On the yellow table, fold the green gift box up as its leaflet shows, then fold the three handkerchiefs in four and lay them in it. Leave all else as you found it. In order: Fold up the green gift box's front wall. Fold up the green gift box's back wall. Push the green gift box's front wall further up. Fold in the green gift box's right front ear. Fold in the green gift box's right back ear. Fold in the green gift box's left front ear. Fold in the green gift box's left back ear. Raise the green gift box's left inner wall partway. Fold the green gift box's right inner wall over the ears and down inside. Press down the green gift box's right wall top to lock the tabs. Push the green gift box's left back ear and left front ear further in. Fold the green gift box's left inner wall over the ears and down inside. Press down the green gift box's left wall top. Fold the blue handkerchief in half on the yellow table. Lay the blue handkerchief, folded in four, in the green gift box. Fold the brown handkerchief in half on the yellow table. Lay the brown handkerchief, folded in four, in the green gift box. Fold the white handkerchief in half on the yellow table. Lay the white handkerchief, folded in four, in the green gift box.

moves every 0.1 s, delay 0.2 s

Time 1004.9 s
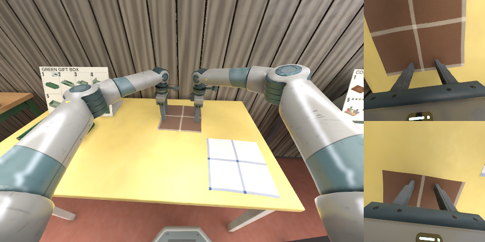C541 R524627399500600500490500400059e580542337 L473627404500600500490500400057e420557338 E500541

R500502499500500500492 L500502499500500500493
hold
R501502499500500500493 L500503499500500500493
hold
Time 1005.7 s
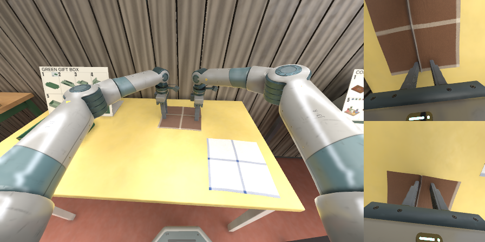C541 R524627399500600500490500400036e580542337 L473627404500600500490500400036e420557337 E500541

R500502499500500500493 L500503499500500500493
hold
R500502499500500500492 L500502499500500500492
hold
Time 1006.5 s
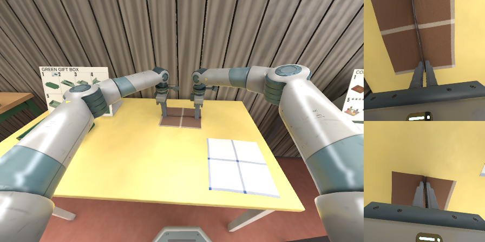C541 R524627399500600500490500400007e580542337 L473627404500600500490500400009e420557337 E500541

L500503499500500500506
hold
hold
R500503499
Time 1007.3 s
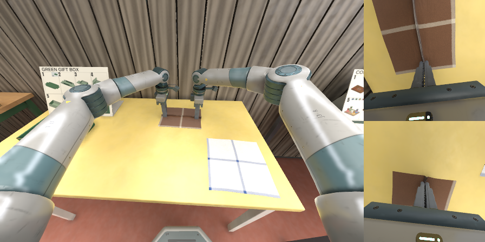C541 R524627399500600500490500400003e580542337 L473627404500600500490500400002e420557337 E500541

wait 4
R501502499500500500512 L500502499500500500512
hold
hold
hold
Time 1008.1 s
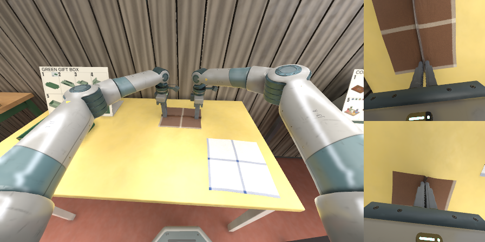C541 R524627399500600500490500400015e580542337 L473627404500600500490500400014e420557337 E500541

R500502499500500500513 L499502499500500499513
hold
hold
R500501499 L500502498500500500500
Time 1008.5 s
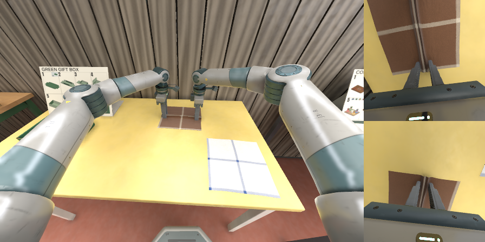C541 R524627399500600500490500400027e580542336 L473627404500600500490500400027e419557337 E500541

R500501499500500500513 L500502498500500500513
hold
hold
hold
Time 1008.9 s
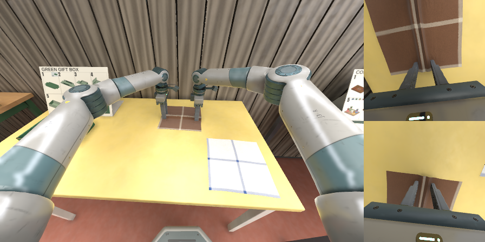C541 R524627399500600500490500400040e580542336 L473627404500600500490500400040e419557337 E500541

R500502499500500500513 L499501499500500500513
hold
R500501499
L500502499
R501501499500500500513 L500502499500500500513
hold
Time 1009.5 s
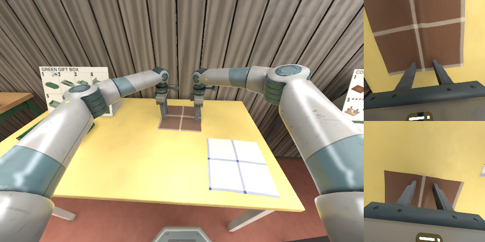C541 R524627399500600500490500400053e580542336 L473627404500600500490500400053e419557337 E500541

hold
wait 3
R500497499 L500496499
R500493498500500500490 L500492498500500500490
R500491498500500500490 L500491497500499500490
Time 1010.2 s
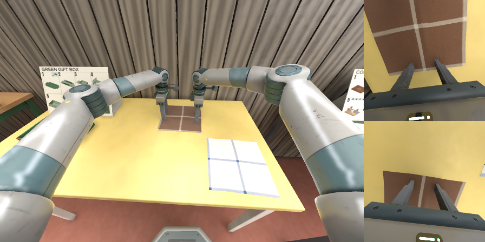C541 R524627399500600500491500400066e580542336 L473627404500600500490500400066e419557337 E500541

R500492497500500500483 L500492495500499501482
R500496497 L500496495
R500500498 L500500496
R500503499 L500503498
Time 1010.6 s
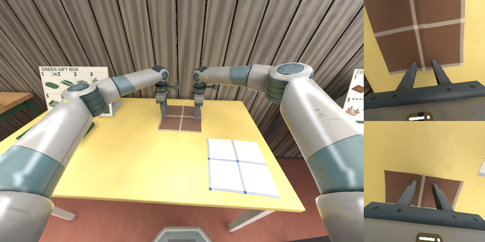C541 R524625398500600500491500400039e580540336 L473625403500600500491500400038e419556337 E500541

R500505499 L500505498
L500504499
hold
hold
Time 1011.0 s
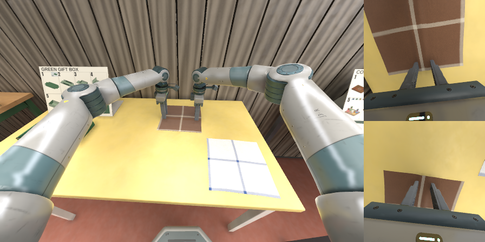C541 R524626398500600500491500400039e580541336 L473626402499600500491500400038e419557337 E500541

hold
R500500499
R500501499 L500500498
R500502499 L500501498
R501503499 L500503499
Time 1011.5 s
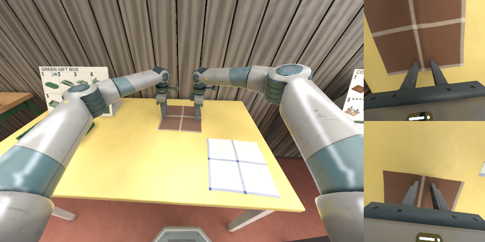C541 R524627398500600500491500400039e580541336 L473627403499600500491500400038e419557337 E500541

R501503499 L500503499
R501504499 L500504499
R500503499500499500493 L500504499500500500493
hold
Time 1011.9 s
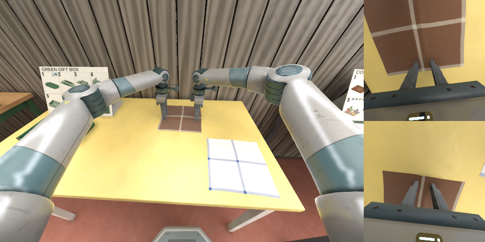C541 R524627399500600500491500400039e580542336 L473627403499600500491500400038e419557337 E500541

L500503499
R500503499500500500500
R500503499500500500494 L500503499500500500494
hold
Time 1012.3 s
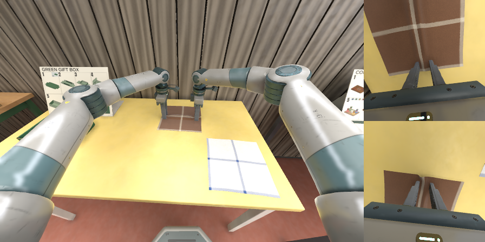C541 R524627399500600500491500400032e580542337 L473627403499600500491500400031e419557337 E500541

R501502499500500500493 L500502499500500500494
hold
R501502499500500500494 L500502499500500500494
hold
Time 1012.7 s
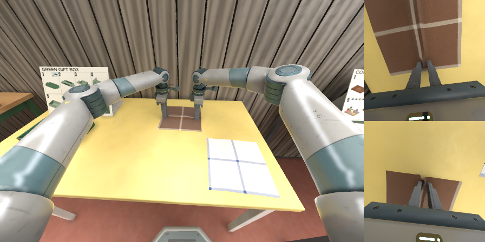C541 R524627399500600500491500400019e580542337 L473627403499600500491500400019e419557337 E500541

R501502499500500500496 L499502499500500500495
hold
R500502499500500500497
hold
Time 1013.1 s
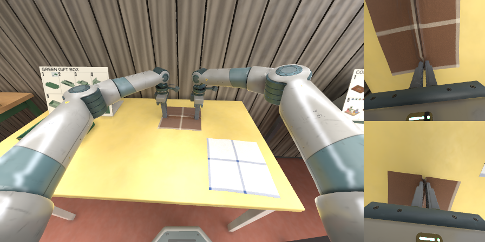C541 R524627399500600500491500400009e580542336 L473627403499600500491500400008e419557337 E500541

R500503499500500500506 L499503499
hold
R501502499
hold
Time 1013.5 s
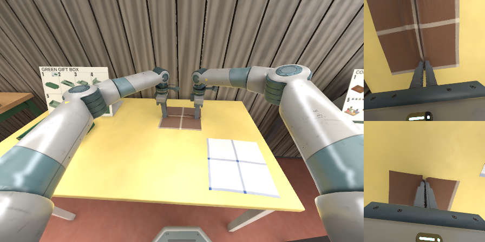C541 R524627399500600500491500400008e580542337 L473627403499600500491500400008e419557337 E500541

R501503499500500500495 L500502499500500500495
hold
hold
R500502499 L499503498
hold
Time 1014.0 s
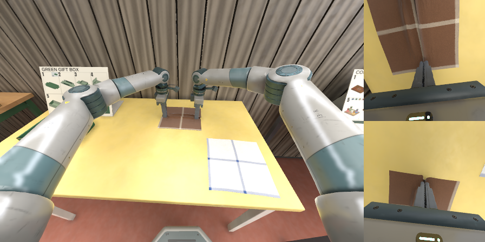C541 R524627399500600500491500400002e580542337 L473627403499600500491500400002e419557337 E500541

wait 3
R501498499 L499498499
R501492499 L499493499
R501486499 L500486499
R500480499 L500480498
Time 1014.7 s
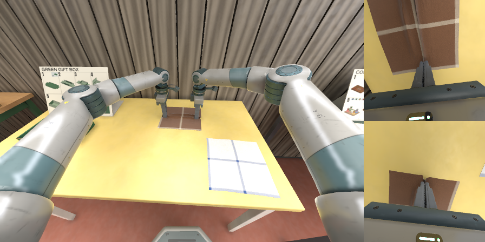C541 R524627398500600500491500400002e580542336 L473627403500600500491500400002e419557337 E500541

R500477498 L500476498
R500476498 L500475498
R500475499 L500475499
R500474499 L500474499499499500500
